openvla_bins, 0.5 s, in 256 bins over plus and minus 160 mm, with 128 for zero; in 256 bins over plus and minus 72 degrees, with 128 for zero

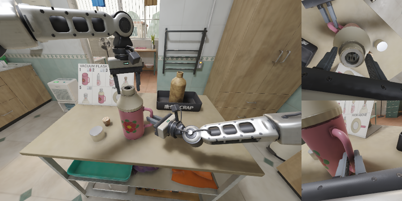R -1 85 490, -71 -19 68, 69 -40 61, 13. L -90 -46 411, -1 84 55, -95 17 -28, 68. Base. Head 6 33. Camera 444, 0 -84 -55

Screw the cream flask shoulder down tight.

128 128 128 128 128 128 0 128 128 128 128 45 74 157 128 128 128 128 128
